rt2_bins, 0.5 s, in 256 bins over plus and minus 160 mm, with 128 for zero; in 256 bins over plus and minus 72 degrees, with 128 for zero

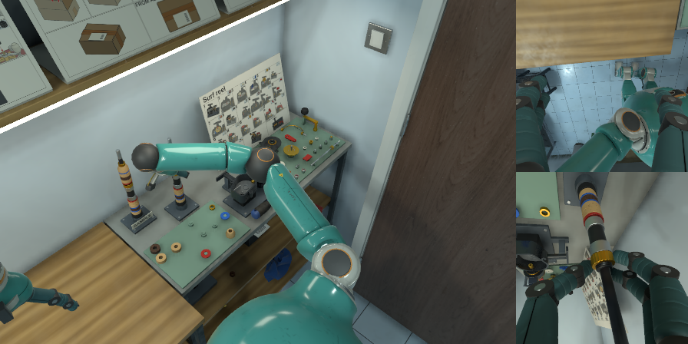R 675 -160 184, 39 -49 -78, 88 44 17, 18, tips 0 -18 145, 12 20 146, -12 13 144. L 293 328 396, 0 0 -100, 0 -100 0, 126, tips 0 75 145, 12 -74 147, -12 -74 147. Base. Camera -176 228 1058, 55 -46 -70, -64 -77 1

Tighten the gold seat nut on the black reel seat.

0 129 128 129 128 128 165 204 128 115 131 128 142 131 128 134 129 128 128 128 128 128 128 0 128 128 128 128 128 128 128 128 128 128 128 128
